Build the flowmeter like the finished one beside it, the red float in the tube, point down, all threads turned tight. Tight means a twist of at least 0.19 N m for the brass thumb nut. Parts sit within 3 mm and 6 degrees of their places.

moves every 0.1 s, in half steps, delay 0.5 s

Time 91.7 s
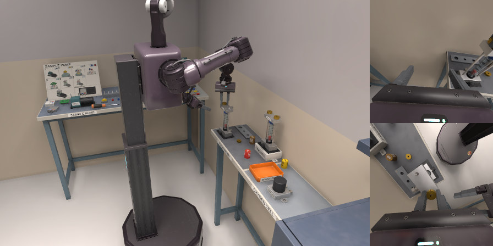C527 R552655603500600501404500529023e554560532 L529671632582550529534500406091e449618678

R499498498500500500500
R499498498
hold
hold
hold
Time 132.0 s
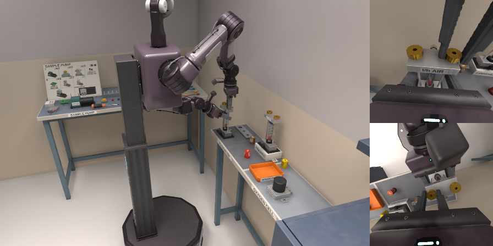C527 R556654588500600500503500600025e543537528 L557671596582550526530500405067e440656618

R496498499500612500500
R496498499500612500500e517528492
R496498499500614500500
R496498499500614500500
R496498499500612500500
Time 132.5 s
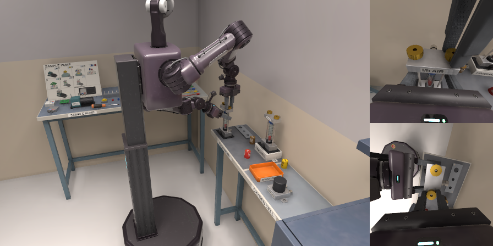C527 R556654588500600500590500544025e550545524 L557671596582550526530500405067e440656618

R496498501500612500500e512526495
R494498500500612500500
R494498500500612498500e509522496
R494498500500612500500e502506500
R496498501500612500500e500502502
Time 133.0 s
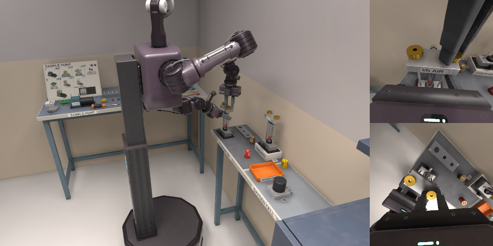C527 R557654588500600499581500442025e555554520 L557671596583550526530500405067e440656618

R494498500500612500500e500500502
R495498503500610500500e501504502
R496498501500596500500e500496502
R496498501502578500500
R498498501500560500500
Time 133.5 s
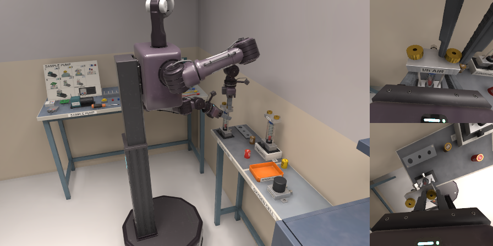C527 R557654588500600500487500401024e558559519 L557671596583550526530500405067e440656618

R498498501500544500500e501506502
R498498501502524500500
hold
hold
R498498501500502500516
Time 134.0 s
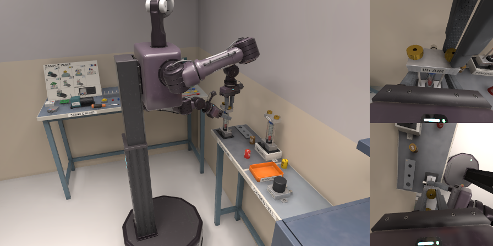C527 R556654588500600500413500451023e558559519 L557671596583550526530500405067e440656619

R496498501500500500500
hold
hold
hold
hold
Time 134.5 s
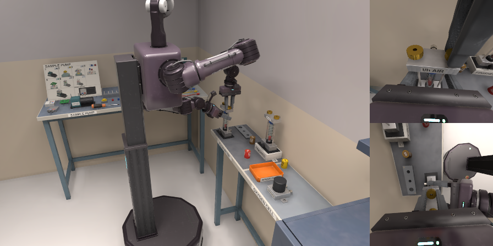C527 R556654588500600500405500469023e558560518 L557671596583550526530500404067e440656619

hold
hold
hold
R499486498e494482500
R498474500500494500500e487466501
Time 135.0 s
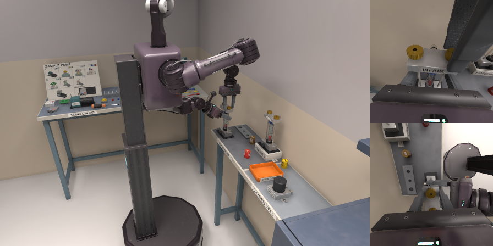C527 R556654589500600500405500469039e558560519 L557671596582550526530500405067e440656618

R497476505500462500500e485468509
R493486511500428500500e484470514
R495494513500412500500e487482517
R492498516500408500500e491490520
R492502516500408500500e488488522
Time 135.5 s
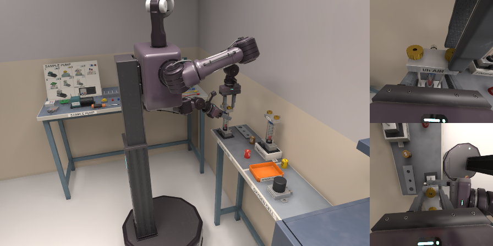C527 R556652588500600500405500469039e558558519 L557671596582550526530500405067e440656618

R492500516500410500500e484482523
R491500518500408500500e481480524
R491500518502408500500e481480524
R494498517502410500500
R494496517500410500500
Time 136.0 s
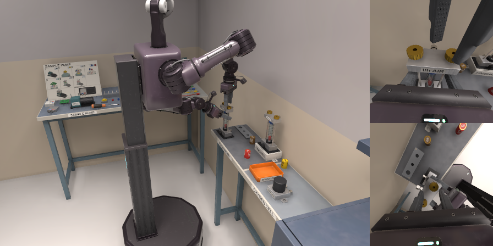C527 R555650592499600500449499414039e554552522 L557671596582550526530500405067e440657618

R492496516500408498500
R492496516502408500500
R492496516500408500500e473478526
R494496517500410500500e468478529
R494500515500410500500
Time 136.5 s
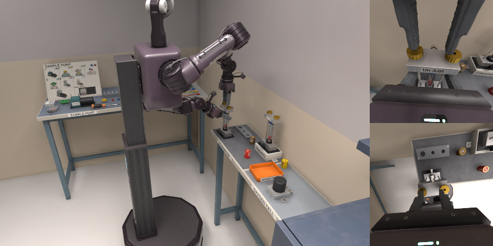C527 R554650597499600500533500405039e549546529 L557671596582550526530500405067e440657618

R495508511502416500500e492502516
R497516505502448500500e513520507
R498522500500482500475e517526504
R499516498e509518504
R498506500e503508503
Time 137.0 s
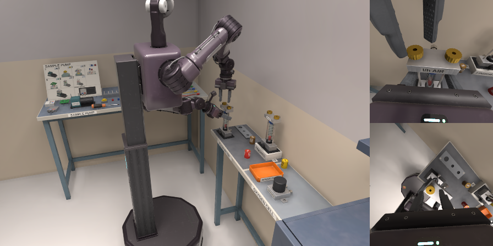C527 R552650602500600499594500465039e541540536 L557671596582550526530500405067e440656618

Re501502502
hold
hold
hold
hold
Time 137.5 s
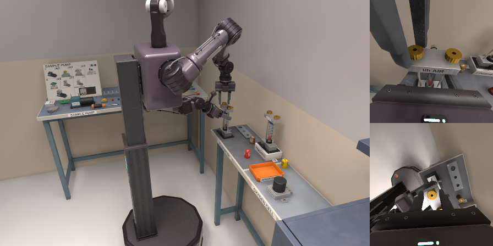C527 R552654603500600499600500496032e542543538 L557671596582550526530500405067e440657618

hold
R496500499500548500500
R496500499500596500500
R496500499502610500500
R496500499502612500500
R494500499500612500500e521530491
R494500500500612500500
R494500500500614500500
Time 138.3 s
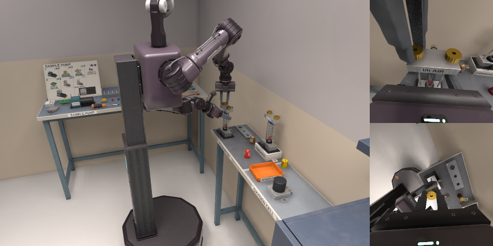C527 R552654603500600499598500482023e543544538 L557671596582550526531500405067e440656618

R494500500502612500500
R494500500502596500500e514528493
R494500500501580502500
R493500502501562502500
R493500502502546500500
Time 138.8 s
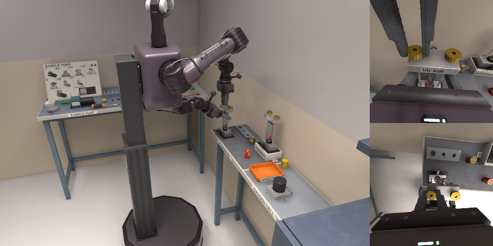C527 R552654603501600499534499406023e550553535 L557670596583550526531500405067e440656618

R493500502502526500500
R493500502501512502500
hold
hold
R493500502502502500519 L500500498502498500523
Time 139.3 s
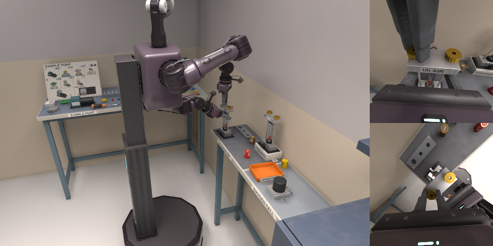C527 R552654603500600499455500411023e553559533 L557671596583550526530499405067e440657619

hold
hold
hold
L499498498500500500500
hold
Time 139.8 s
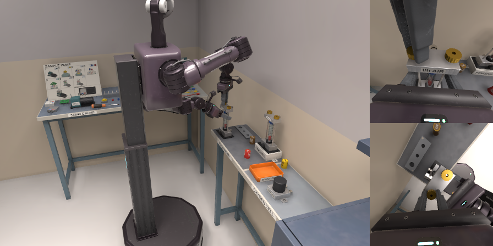C527 R552654603500600499446500416023e554560533 L557671596583550526530499405067e440657619

hold
hold
hold
Le514500516
Le525500531
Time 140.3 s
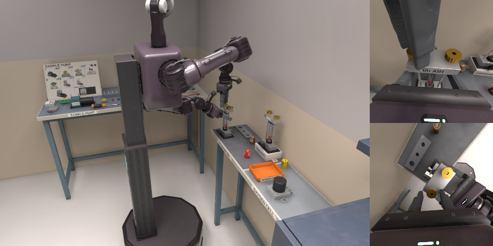C527 R551654603500600500445500416042e554561533 L557670596582550526530500405090e440657618

R500498500 Le528498534
R498490500 L492500498
R497476497 L481500493
R498456493e487464495 L460498486e483498502
R497438487e482444489 L441498479e471496501
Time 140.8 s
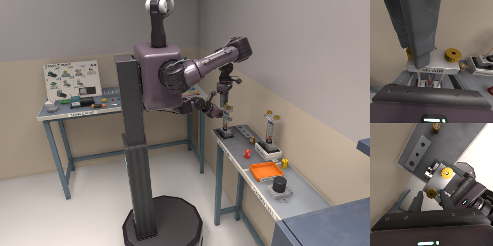C527 R551654603500600500445500416042e554561533 L557670596582550526530500405090e441657619

R493434471e487448470 L434498477e463494499
R488442451e491448452 L432498476
R489458448e491458452 L447500480
R493474461e496476466 L464500487
R497488481 L481500493
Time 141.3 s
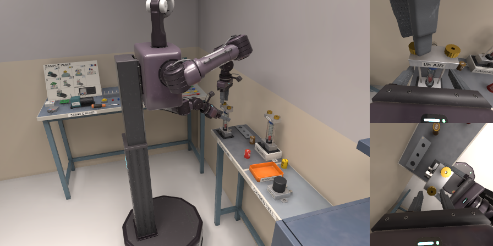C527 R551649603500600500445500416042e553556532 L553671595582550526530500405090e442656624

hold
R498500500
hold
R497498497
hold
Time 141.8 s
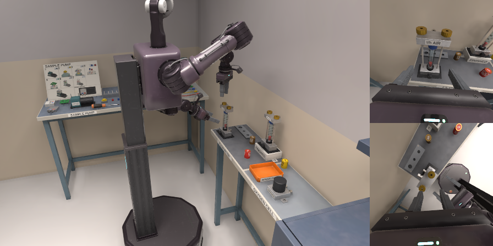C527 R549636593500600500445501416042e550544521 L537671590582550526530500405090e433654624

hold
hold
hold
L498498500
hold
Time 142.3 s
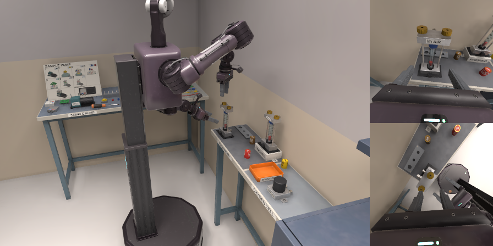C527 R549635592500600500445500416042e550544520 L537671590582550526530500405090e432654623

hold
hold
hold
hold
hold
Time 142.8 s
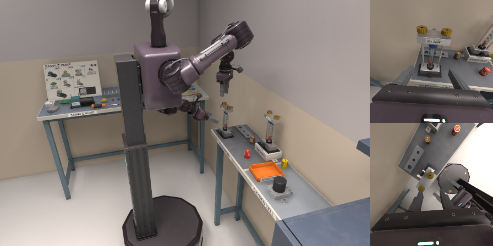C527 R549635592500600500445500416042e550544520 L537671590582550526530500405090e432654623

hold
hold
hold
hold
hold
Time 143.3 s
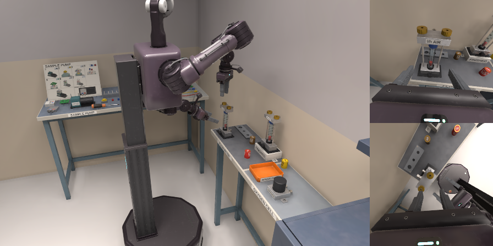C527 R549635592500600500445500416042e550544520 L537670590582550526530500405090e432654623

done
